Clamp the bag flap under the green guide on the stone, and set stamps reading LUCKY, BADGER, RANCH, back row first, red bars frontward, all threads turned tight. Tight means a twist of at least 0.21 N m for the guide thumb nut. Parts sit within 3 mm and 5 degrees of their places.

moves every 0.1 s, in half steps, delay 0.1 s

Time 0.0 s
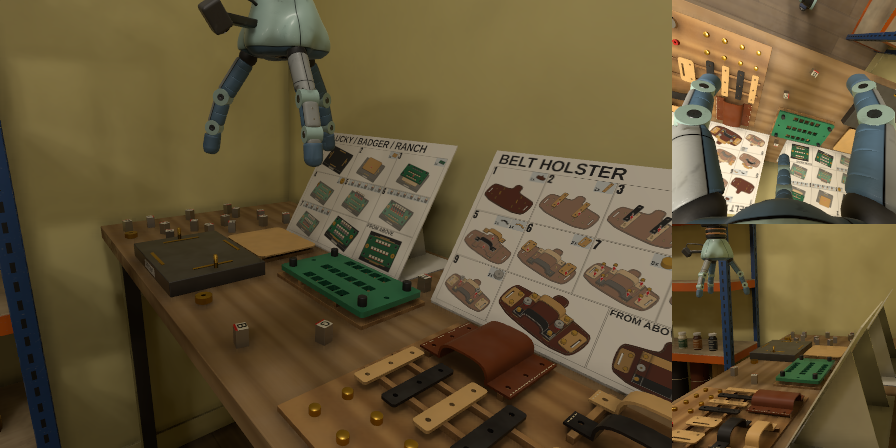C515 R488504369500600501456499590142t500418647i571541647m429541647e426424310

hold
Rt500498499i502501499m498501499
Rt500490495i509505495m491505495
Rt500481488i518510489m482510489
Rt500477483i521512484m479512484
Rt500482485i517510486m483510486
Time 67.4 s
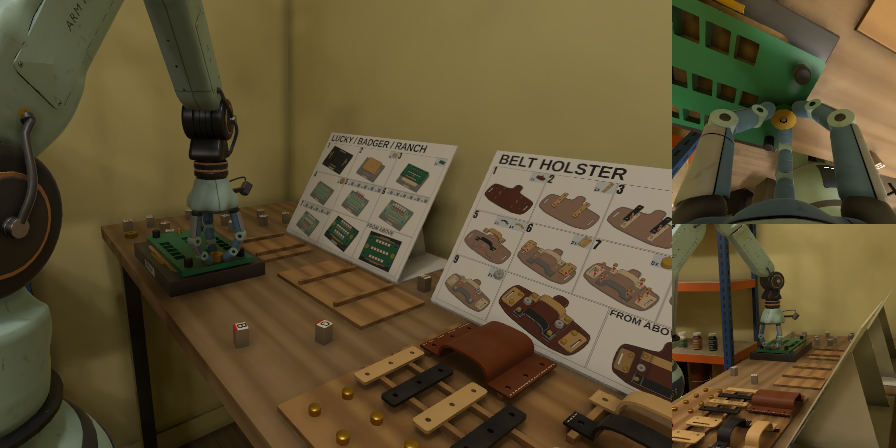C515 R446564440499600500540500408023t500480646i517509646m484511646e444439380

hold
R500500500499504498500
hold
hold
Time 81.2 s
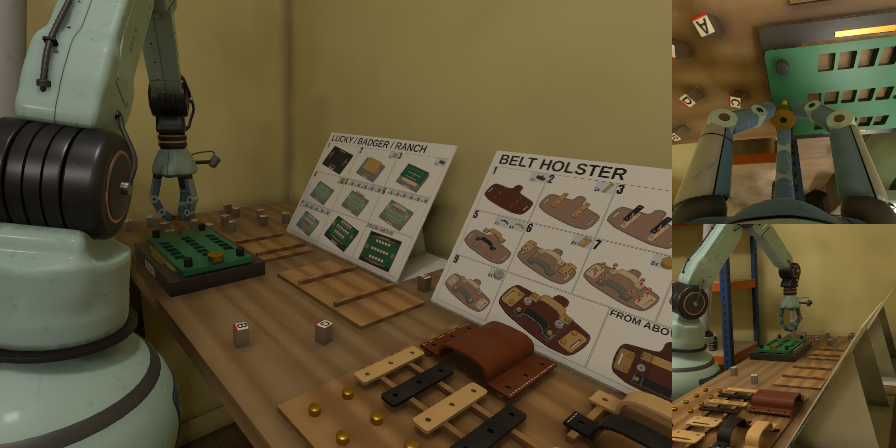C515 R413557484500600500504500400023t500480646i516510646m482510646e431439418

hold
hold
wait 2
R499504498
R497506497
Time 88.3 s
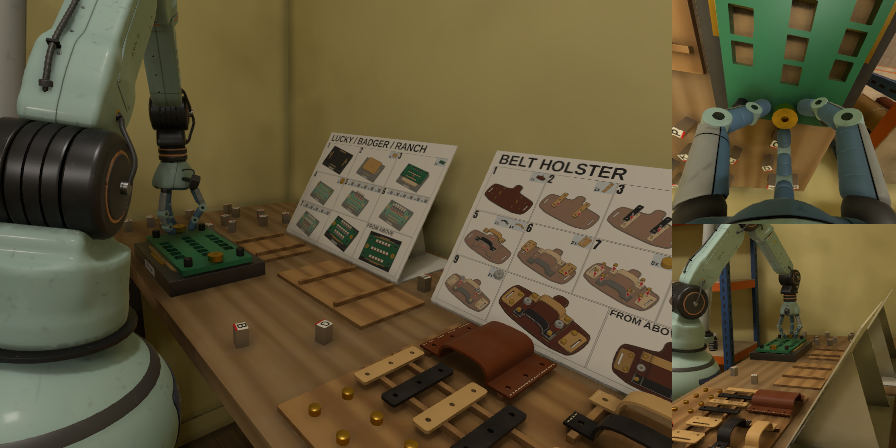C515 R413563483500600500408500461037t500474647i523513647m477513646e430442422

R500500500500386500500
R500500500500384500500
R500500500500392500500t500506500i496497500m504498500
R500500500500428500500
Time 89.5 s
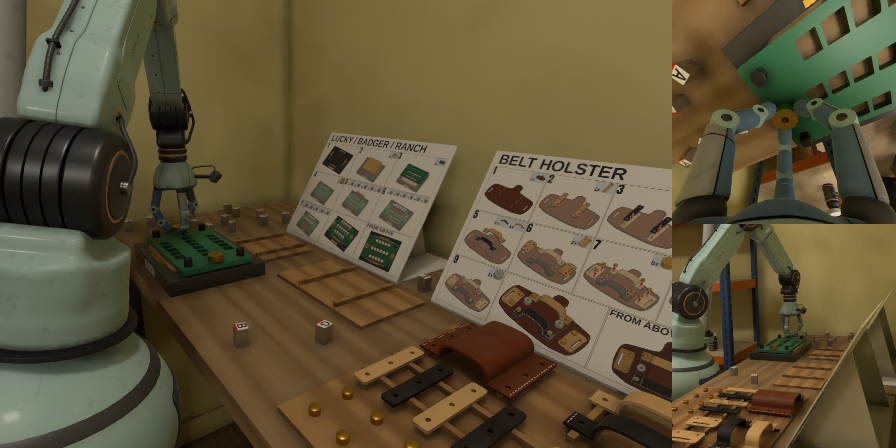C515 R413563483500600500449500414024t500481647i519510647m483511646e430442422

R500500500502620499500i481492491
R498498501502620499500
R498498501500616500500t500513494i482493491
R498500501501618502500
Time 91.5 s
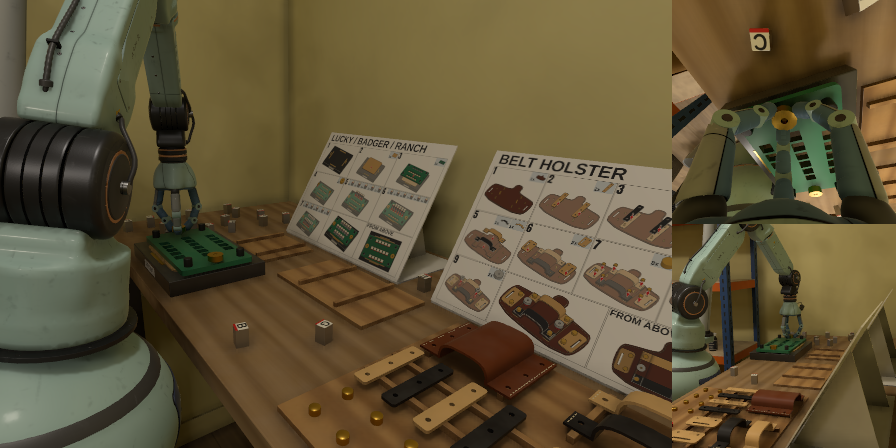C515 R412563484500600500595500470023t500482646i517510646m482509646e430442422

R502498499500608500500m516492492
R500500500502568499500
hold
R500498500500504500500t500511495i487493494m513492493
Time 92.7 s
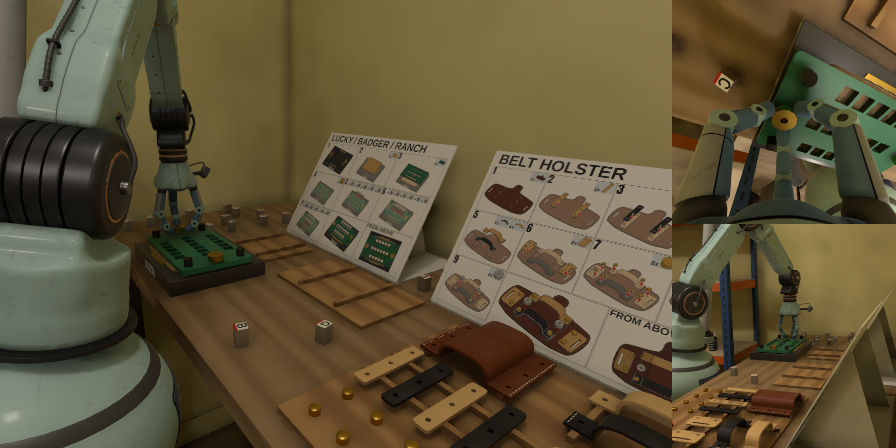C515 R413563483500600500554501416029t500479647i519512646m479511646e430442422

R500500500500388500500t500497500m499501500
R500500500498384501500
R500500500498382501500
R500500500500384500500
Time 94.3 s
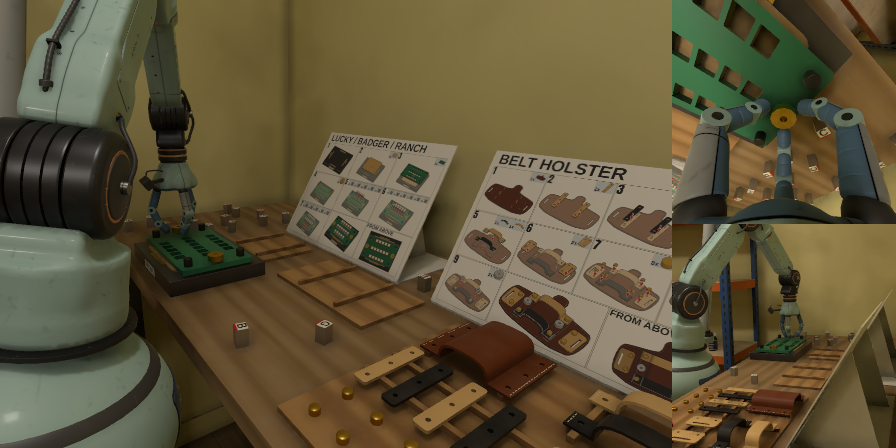C515 R413563483500600500423500564037t500473647i522514647m477513646e430442422

R500500500500384500500
R500500500500384500500
R500500500499384498500
R500500500499384498500
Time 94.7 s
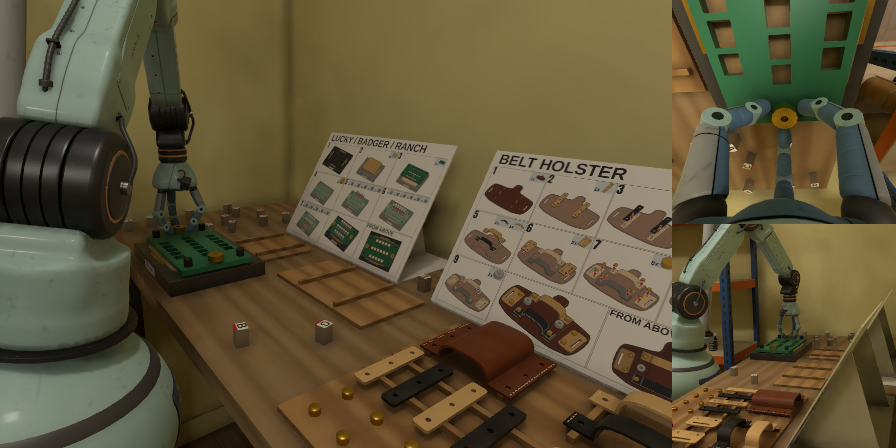C515 R413563484500600501402500481037t500473647i522514647m477513646e430442422

R500500500498384501500
R500500500498384501500
R500500500500384500500
R500500500500392500500t500505500i496497500m504498500
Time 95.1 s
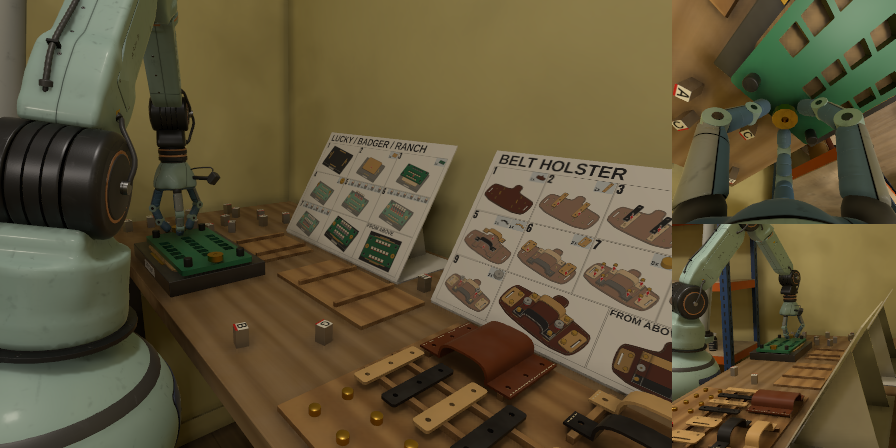C515 R413563483500600500452500412037t500473647i522514647m477513646e430442422

R500500500500430500500
R500500500500470500500t500505500i496497500
Rt500505500i496497500m504498500
R500500500500506500500t500505500i496497500m504498500
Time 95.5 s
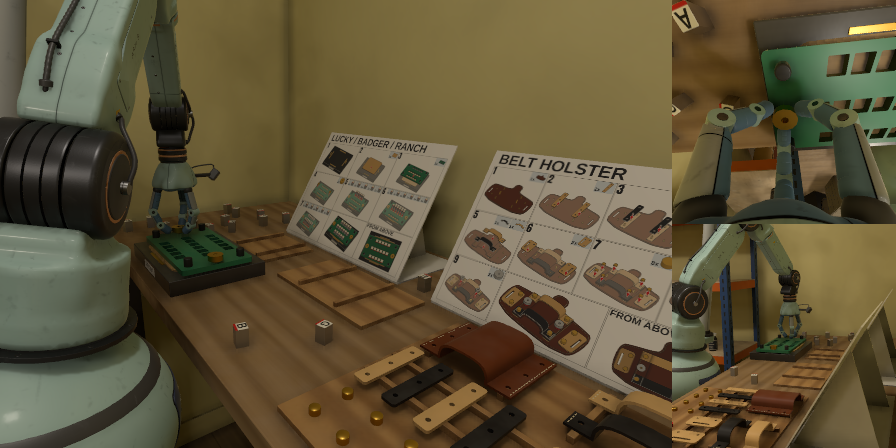C515 R413563483500600500505500400029t500478647i519511647m480512646e430442422

R500500500500550500500t500503500i499500500
R500500500500594500500t500503499i495498498m503498499
R500500500500612500500t500508496i488494494m508494495
R500500500502618499500t500513493i482491490m514491492
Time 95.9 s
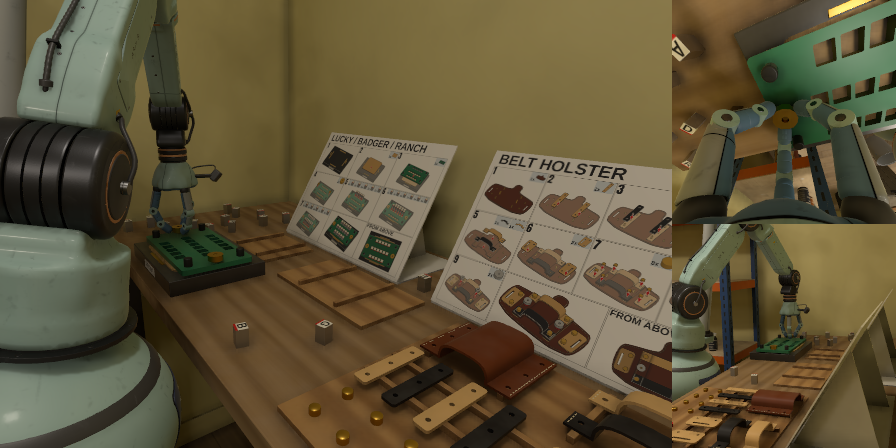C515 R413563484500600500470500405026t500480647i519510647m482511647e430442422

R500500500502618499500t500514493i482491490m514491492
R500500500500618500500t500513494
R500498500500616500500
R498498501502618499500
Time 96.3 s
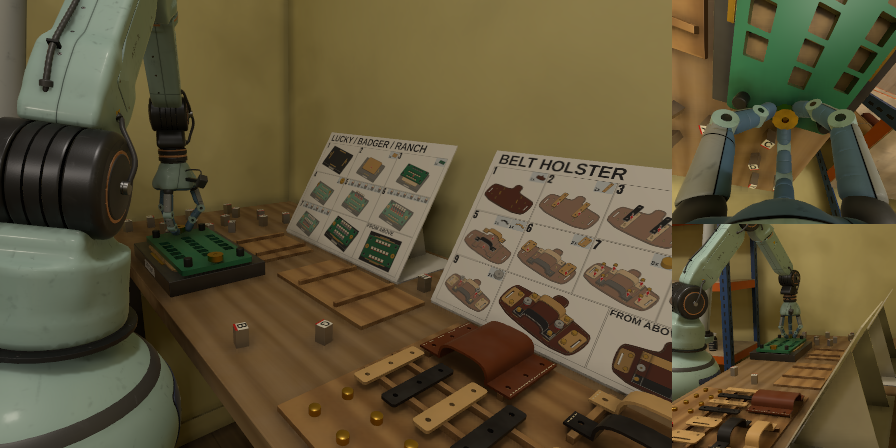C515 R413563483500600500407500464023t500482646i518510646m483510646e430442422

R498498501502618499500
R498498501501618502500
R498500501501618502500
R498498501502618499500
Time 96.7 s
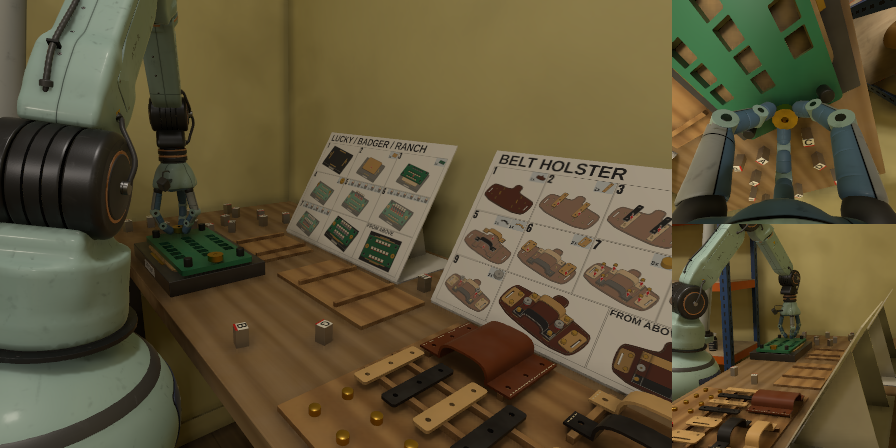C515 R413563483500600500413501550023t500481646i518509646m483509645e430442422

R497498503502616499500
R498498504500618500500
R500498503501618502500
R500498503503618500500m514494493
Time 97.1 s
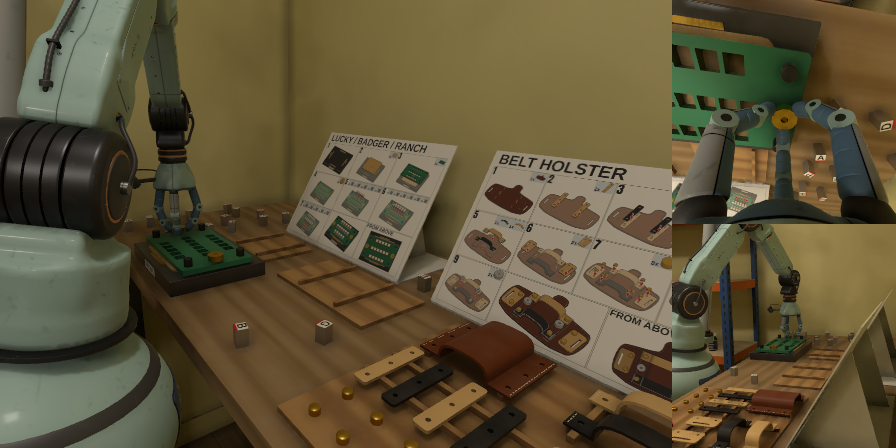C515 R413563483500600499485501599023t500481647i517509646m483509646e430443422

R500498503502618499500
R500498503500618500500
R501498504502618499500
R501498504502616499500
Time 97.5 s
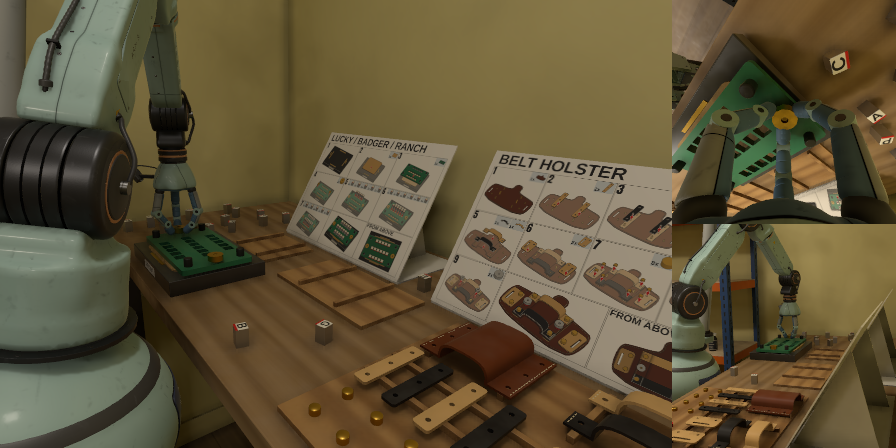C515 R413563483500600499568501573023t500481646i517510646m483509646e430443422

R500498503503618500500
R503498503502618499500
R503498503500618500500
R501500502502620499500i484491492m515495493
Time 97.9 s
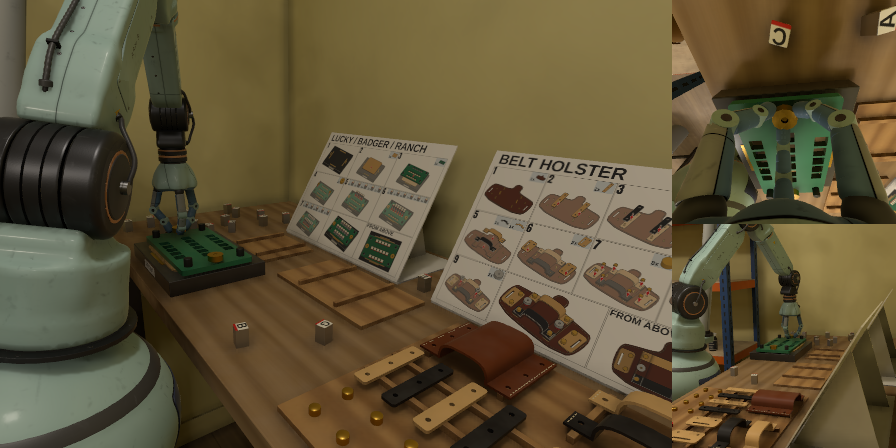C515 R412563483500600500600500494023t500481647i517510646m482509646e430442422

R501498502502618499500
R501498502500608500500
R503498500500570500500
hold
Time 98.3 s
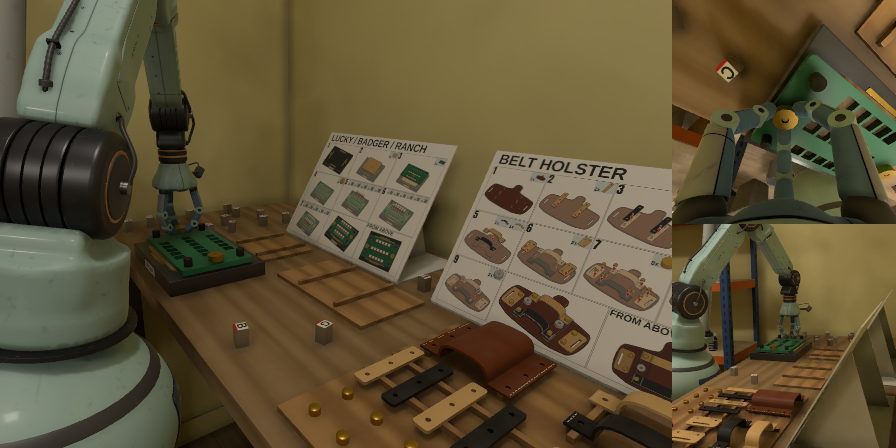C515 R412563483499600500559500419023t500482646i517510646m483510646e430442422

hold
R503498500500500500500
Rt500510496i487492494m511495495
R503498500500498500500t500503498i496497498m504498498
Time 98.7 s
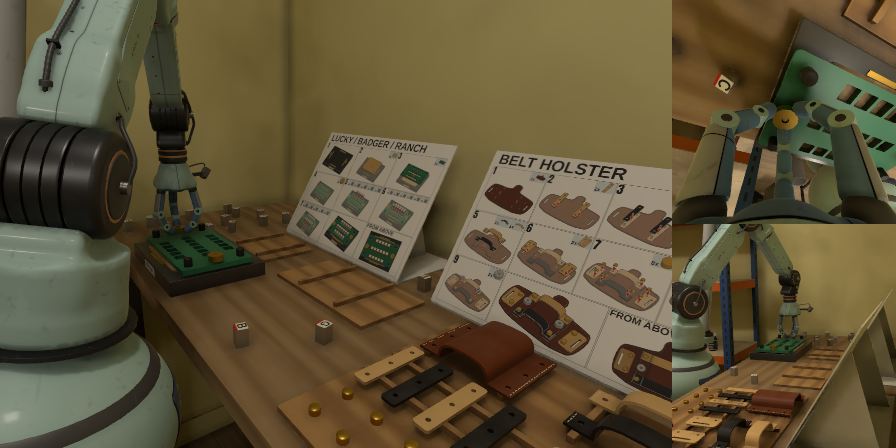C515 R412563483499600500550501413023t500482646i517510646m483510646e430442422

R502498499500496500500t500499500i501501500m499500500
R502500499500494500500t500497500i503502500m498502500
R500500500500484500500t500495500i504503500m496503500
R500500500500446500500t500494500i505503500m495504500
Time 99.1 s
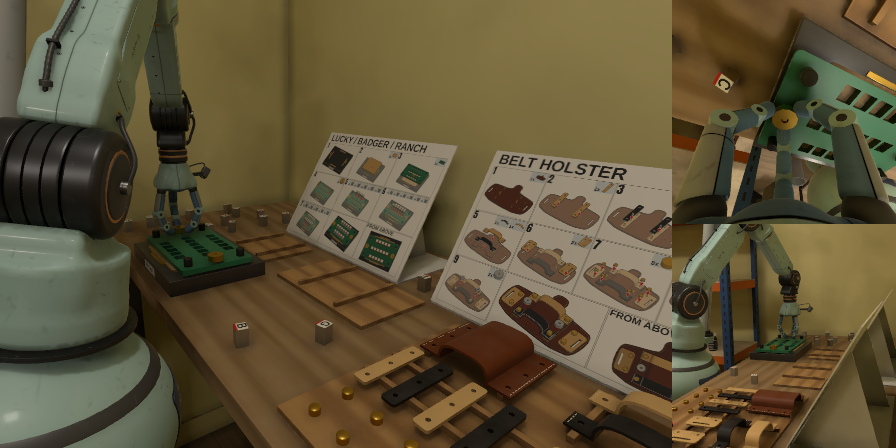C515 R413563483499600500552501414027t500479647i519511647m481511646e430442422

R500500500500406500500i503502500
R500500500500388500500m499501500
R500498500500386500500
R500498500500384500500m501499500
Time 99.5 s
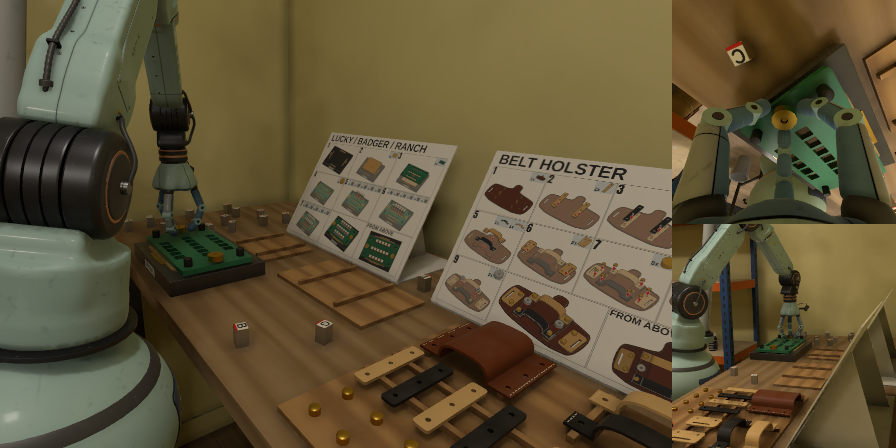C515 R413563483499600500591501458038t500474647i523513647m476514646e430442422

R500500500500384500500
R500500500500382500500
R500500500500382500500
R500500500499384498500
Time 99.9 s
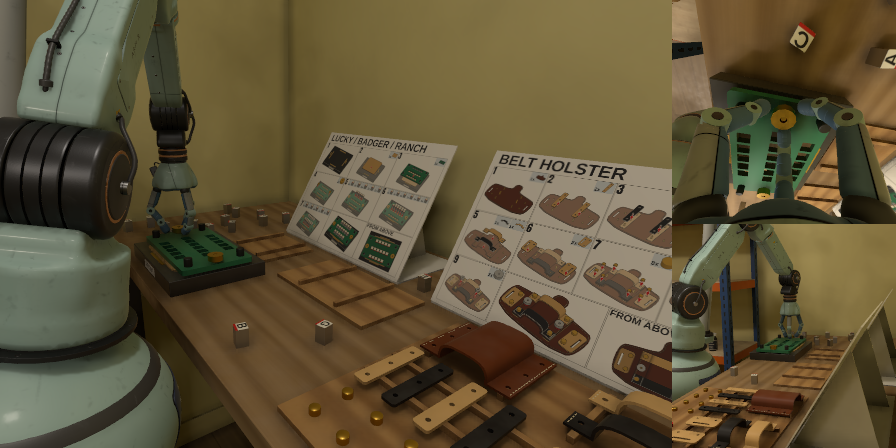C515 R413563483500600500590500544037t500473647i523513647m477513646e430442422

R500500500499384498500
R501500502498386501500
R501500502498384501500
R500500500500384500500
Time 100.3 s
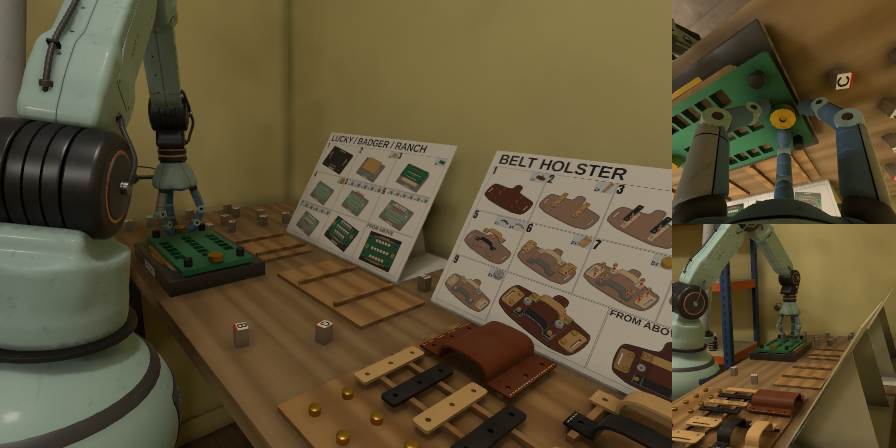C515 R413563483500600500523500597037t500473647i523513647m477513646e430442422

R500500500500384500500
R500500500500384500500
R500500500500384500500
R500500500500384500500
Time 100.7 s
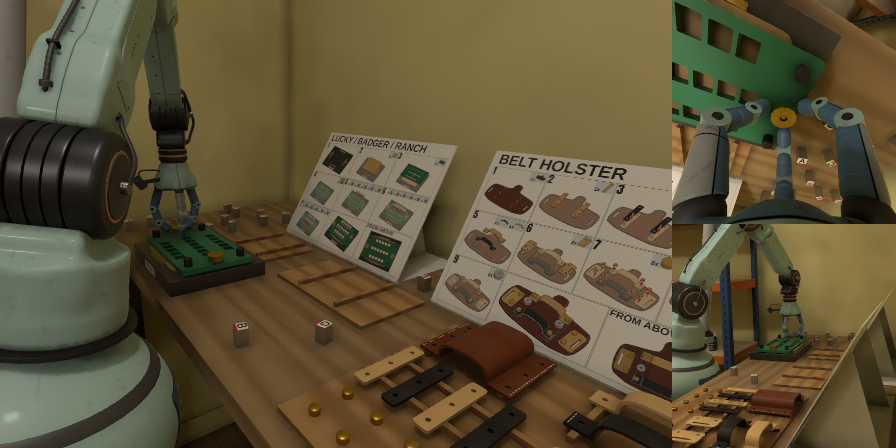C515 R413563484500600500440500580037t500473647i523513647m477513646e430442422

R500500500499384498500
R500500500499384498500
R499500498498384501500
R500500500498386501500
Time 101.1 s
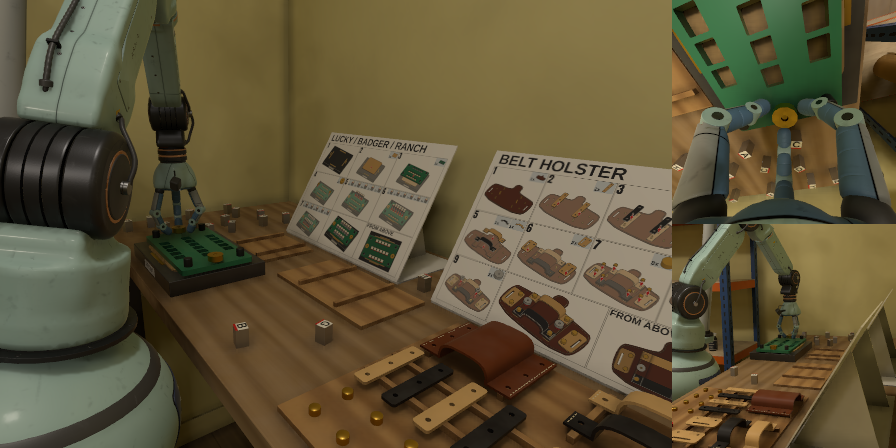C515 R413563484501600500400501503037t500473647i523513647m477513646e430442422

R500500500500384500500
R500500500500384500500
R500500500500384500500
R500500500500386500500
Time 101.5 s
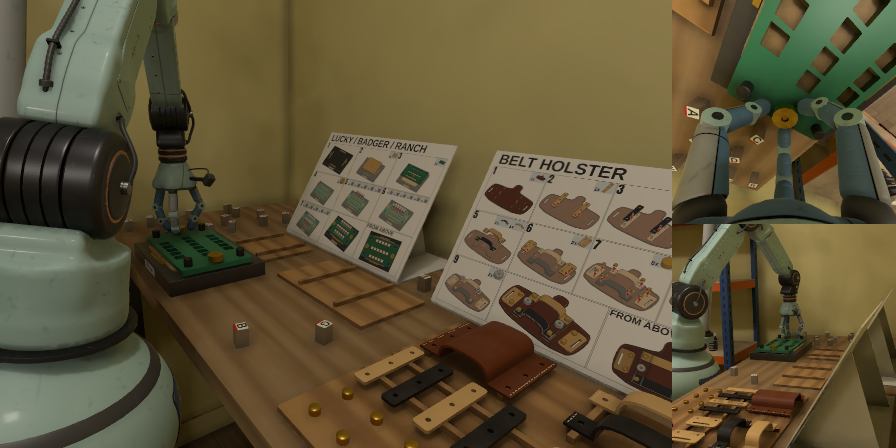C515 R413563483500600500434500425037t500473647i523513647m477513646e430442422

R500500500500392500500t500505500i496497500m503498501
R500500500500428500500
R500500500500468500500t500505500i496497500m504498500
Rt500505500i495497500m505497500
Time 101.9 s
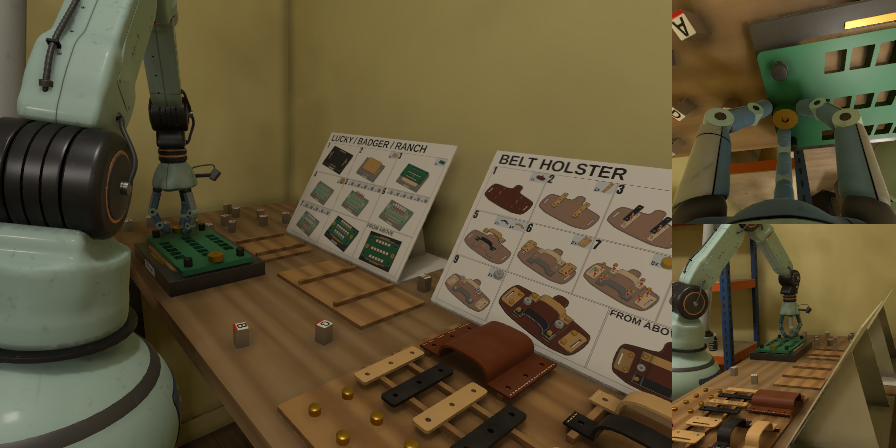C515 R413563484500600500501500400031t500477647i521512647m479512647e430442422

R500500500500506500500t500505500i499500500m505497500
R500500500500550500500t500505500m501499500
R500500500500594500500t500503499i495497498m505497498
R500500500500614500500t500507496i488493494m510493494
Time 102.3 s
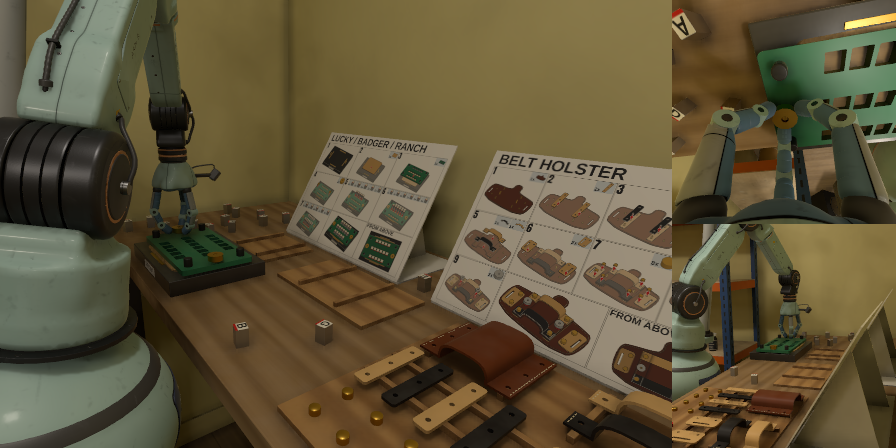C515 R413563483500600500498500400026t500481647i520511647m481511648e430442422

R502500499500620500500t500512494i482490491m516490491
R502500499500618500500t500513493i481490490m516490490
R500500500500618500500m516491492
R500500500502618499500i482491491
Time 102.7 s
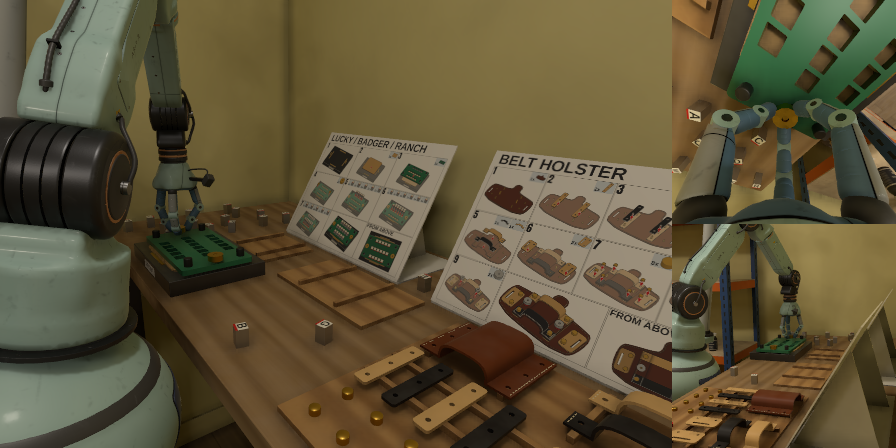C515 R413563484500600500417500445023t500482646i518510646m483510646e430442422

R500498500502618499500
R499498498500618500500
R499500498500618500500
R498500501500620500500
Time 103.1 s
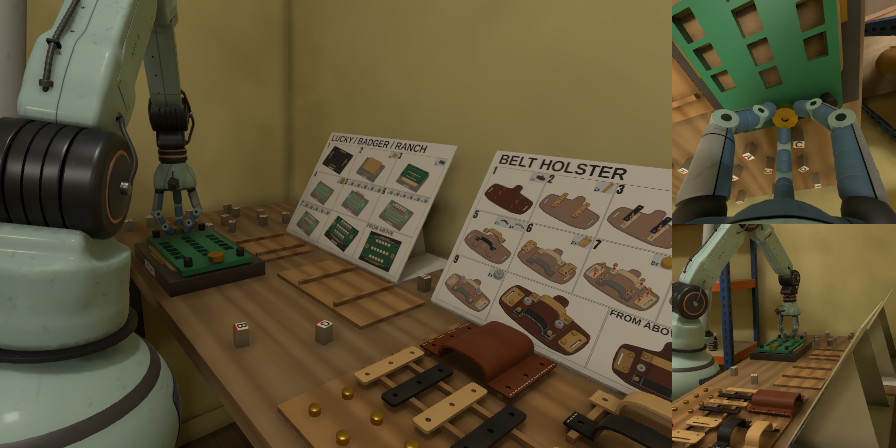C515 R413563483501600500405501530023t500482646i518509646m483509646e430442422

R498498501500616500500
R498498501500616500500
R498500501502618499500
R498500501502616499500
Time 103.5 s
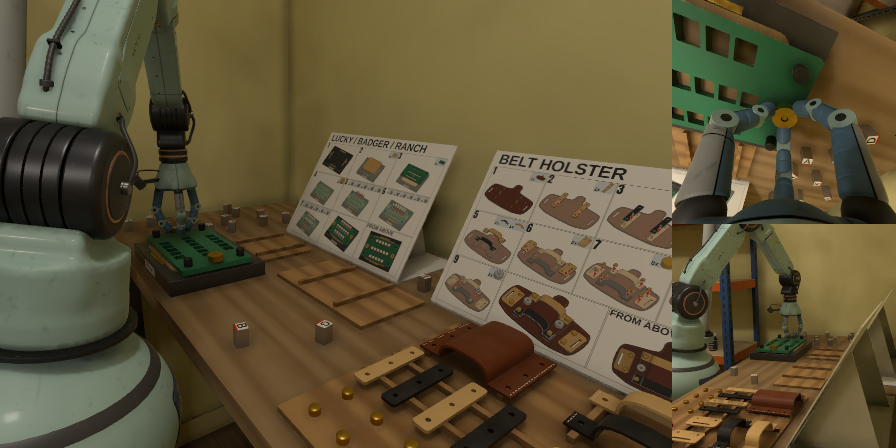C515 R413563483500600499465501594023t500481646i518509646m483509646e430443422

R497498503503618500500
R498498504503620500500
R498500504500618500500
R498500504500618500500
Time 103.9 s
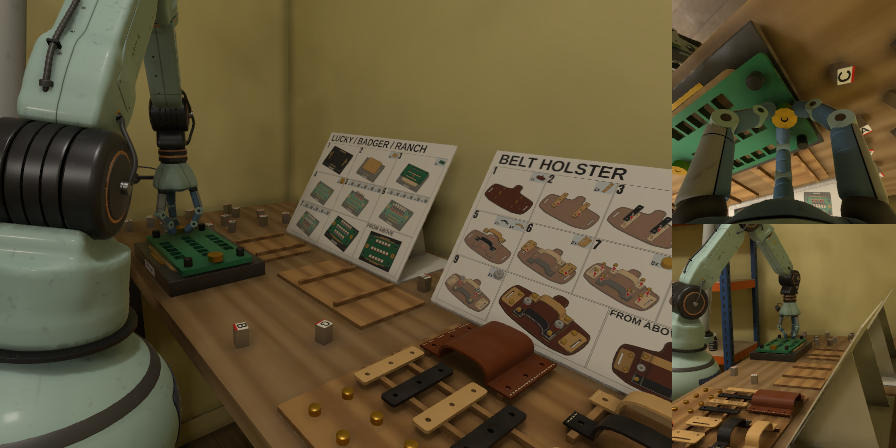C515 R413563483500600500551500586023t500481646i518509646m483509646e430442422

R500498503502618499500
R500498503503618500500
R500500503503618500500
R501500504502618499500
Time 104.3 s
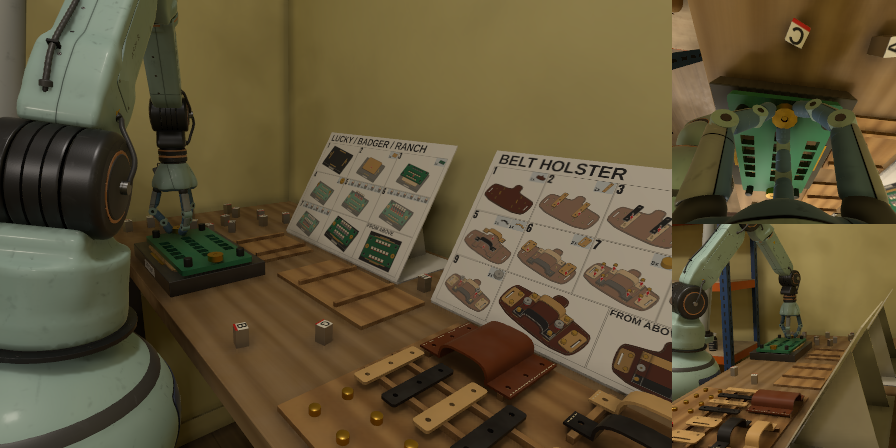C515 R413563483500600499599500514023t500481646i518510646m483509647e430442422

R501498504500616500500
R501498504500618500500
R503500503502610499500
R501500502502568499500i484491491m517493491
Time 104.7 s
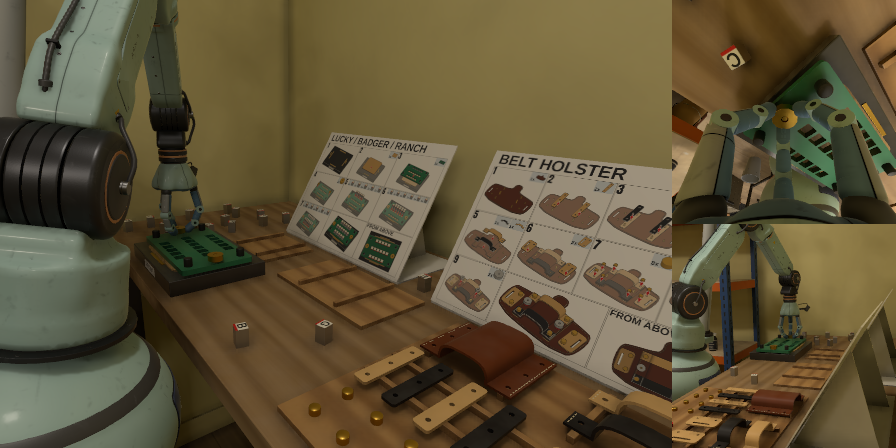C515 R412563483499600500573500432023t500481646i518510646m483509647e430443422

R501498502500524500500
hold
hold
Rt500507497i491495496m508496496
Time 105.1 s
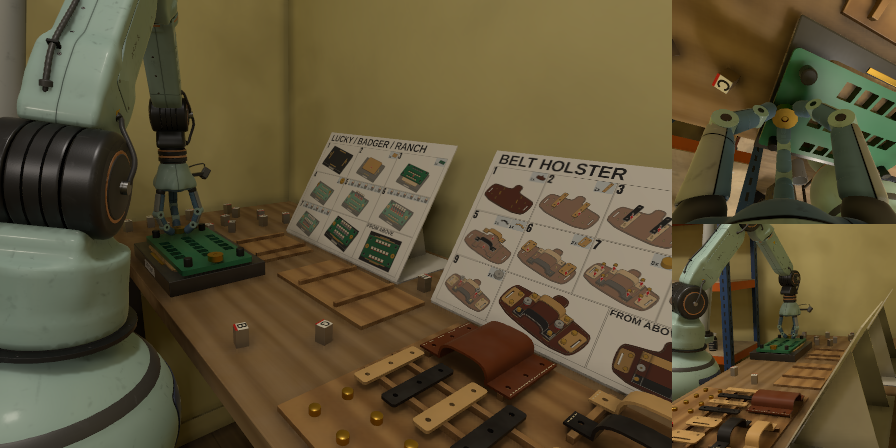C515 R412563483500600500549500413023t500482646i518510646m483509646e430443422

R503498503502496499500t500499500i499500500m500499500
R503498503502492499500t500498500i502501500m498501500
R503500500500484500500t500496500i504502500m497502500
R501500502500446500500t500494500i505502500m496503500
R500500500500404500500m496503499
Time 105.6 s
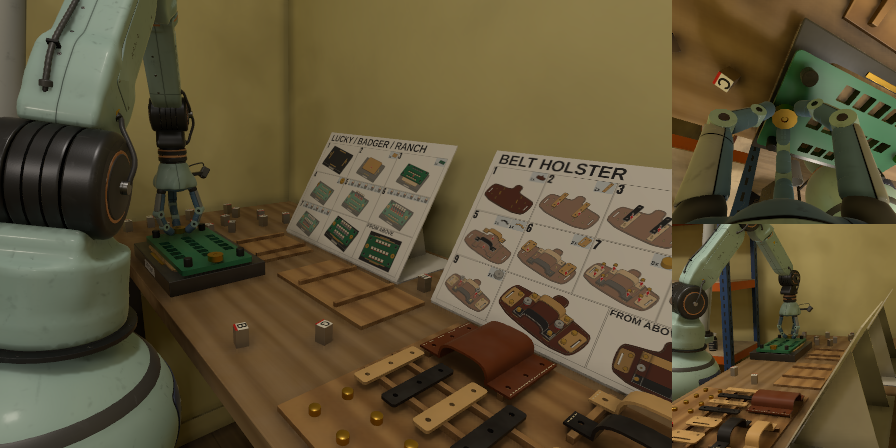C515 R413563483500600500554500416028t500479646i520511647m480511647e430442422

R500500500498386501500i502501500
R500500500498386501500i500501500m499501500
R500500500500386500500
R500500500500384500500
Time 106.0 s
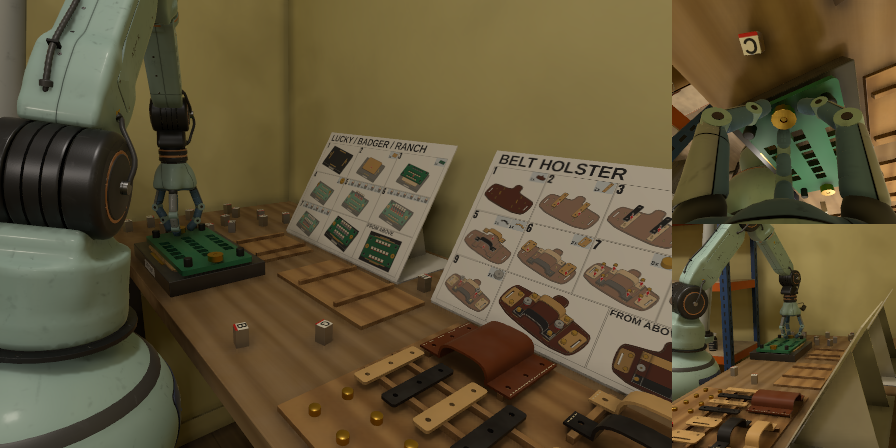C515 R413563483500600500598500479037t500474646i523513647m476513646e430443422

R500500500500382500500
R500500500498384501500
R500500500498384501500
R500500500500384500500
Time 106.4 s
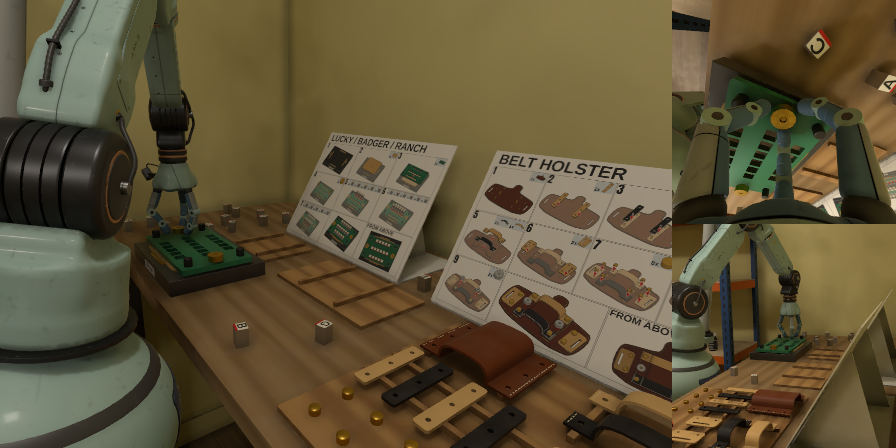C515 R413563483500600500578500563037t500474646i523513647m477513647e430443422

R500500500500384500500
R500500500498386501500
R500500500498384501500
R500500500500384500500
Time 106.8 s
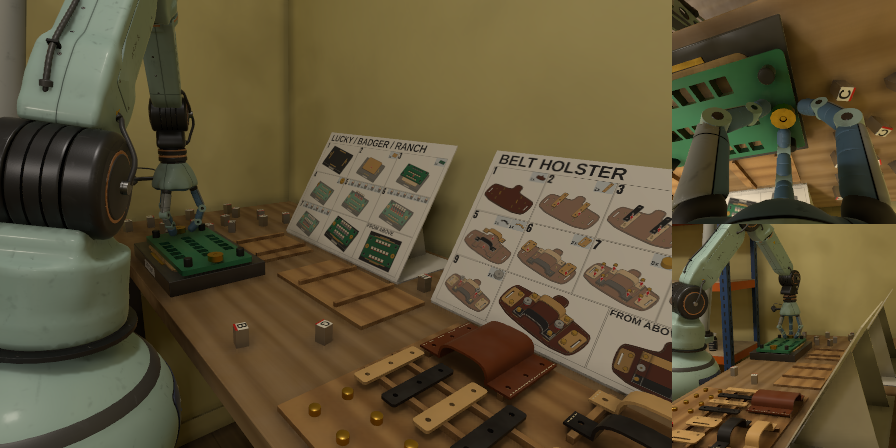C515 R413563483500600500502500600037t500474646i523513647m477513647e430443422

R500500500500384500500
R500500500500384500500
R500500500500384500500
R500500500500384500500
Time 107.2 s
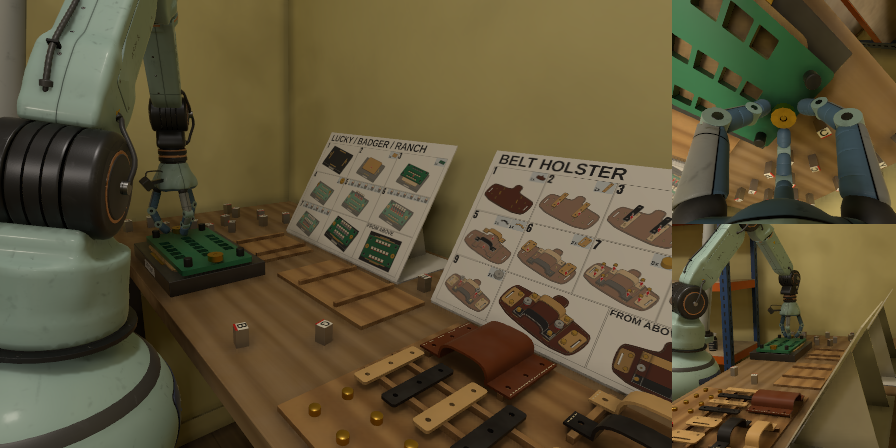C515 R413563483500600500431500573037t500474646i523513647m477513647e430442422

R500500500500382500500
R500500500500382500500
R500500500499386498500
R500500500499384498500
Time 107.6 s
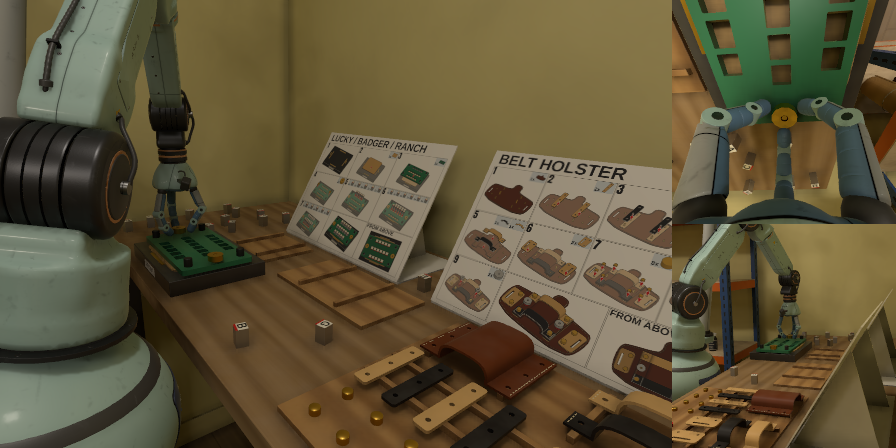C515 R413563483500600501402500482037t500474646i523513647m477513647e430442422

R500500500500384500500
R500500500498384501500
R500500500498386501500
R500500500500390500500t500504500i495497500m505497500
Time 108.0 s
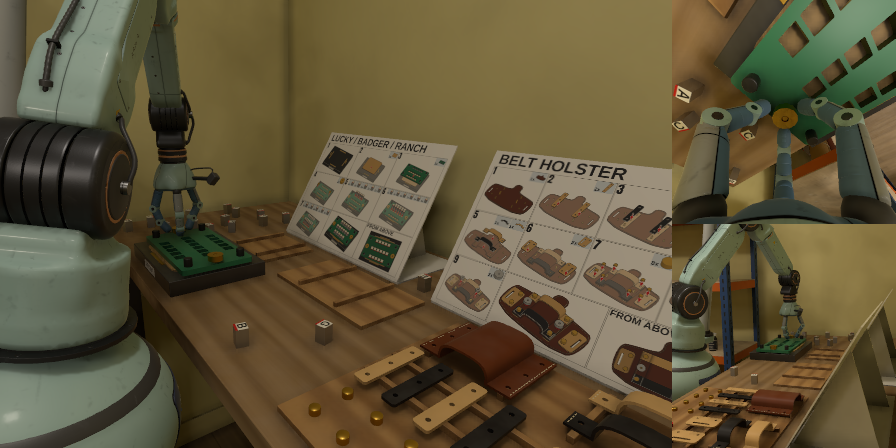C515 R413563483500600500451500413037t500474646i523513647m477513647e430442422

R500500500500428500500
R500500500500468500500t500504501i495497500m505497500
Rt500504501m505497500
R500500500500506500500t500505500i500500499m505497499
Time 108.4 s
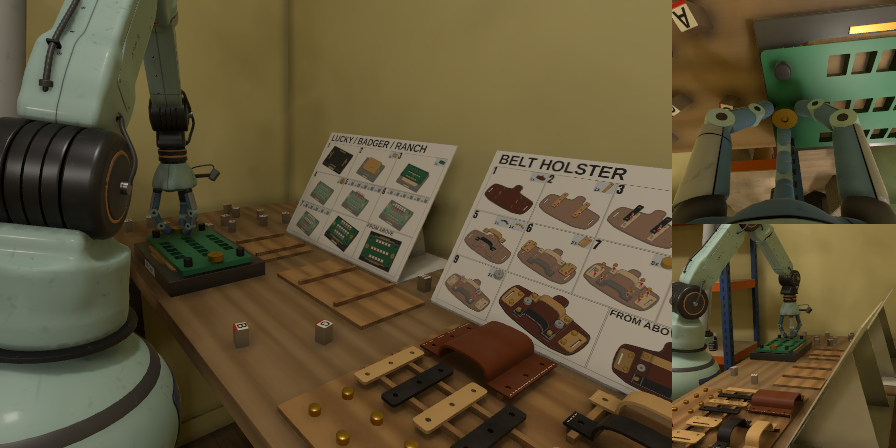C515 R413563483500600500505500400029t500478646i520511647m481511647e430442422

R500500500500544500500t500506499m501500499
R500500500500586500500t500504498i494497497m505497497
R500500500502604499500t500510495i484491493m513491493
R500500500502606499500t500516492i477487488m521486488
